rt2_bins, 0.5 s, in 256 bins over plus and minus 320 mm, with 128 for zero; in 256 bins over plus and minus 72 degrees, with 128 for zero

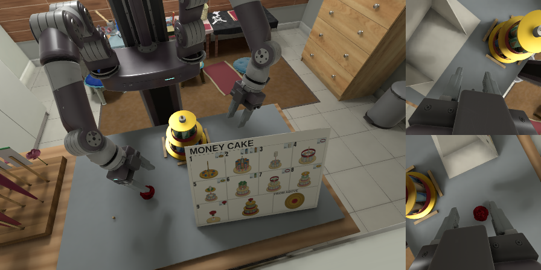R 572 -65 150, 12 42 -90, 95 -31 -1, 64. L 463 262 217, 13 -32 -94, -93 -37 0, 44. Base. Camera 868 65 725, -58 11 -81, 23 97 -3

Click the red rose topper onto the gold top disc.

0 131 120 112 129 127 136 80 128 128 128 128 128 128 136 128 128 128
